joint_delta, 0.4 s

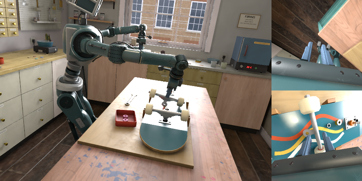R joints 94 66 -98 60 -62 90 18, 489 -472 136, 0 42 -91, 42 82 38, 33. L joints 100 51 -86 80 -85 103 -147, 519 329 233, -1 0 -100, 5 -100 0, 26. Torso joints 417. Base. Camera 48 -1445 492, 24 91 -32, 97 -22 10

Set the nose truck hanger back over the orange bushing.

R493502499508500488506500 L500500500501500500500500 B500500500
